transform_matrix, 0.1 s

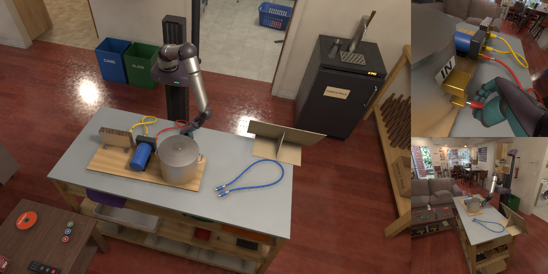R 518 262 55, 39 11 -91, -3 -99 -14, 14, tips 14 31 124, 24 60 125, 6 61 125, -10 43 56, -22 42 51. Base. Camera 1537 582 1325, -65 -13 -75, -24 97 4
matrix: 0.919 -0.034 0.392 0.518 -0.085 -0.990 0.114 0.262 0.384 -0.138 -0.913 0.055; gripper: 0.014; thumb: 0.014 0.031 0.124; index: 0.024 0.060 0.125; middle: 0.006 0.061 0.125; ring: -0.010 0.043 0.056; little: -0.022 0.042 0.051
base: 0.000 0.000 0.000

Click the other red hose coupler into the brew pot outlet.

matrix: 0.919 -0.034 0.394 0.525 -0.086 -0.990 0.115 0.263 0.386 -0.139 -0.912 0.055; gripper: 0.000; thumb: 0.019 0.060 0.112; index: 0.022 0.046 0.120; middle: 0.005 0.046 0.118; little: -0.021 0.041 0.051
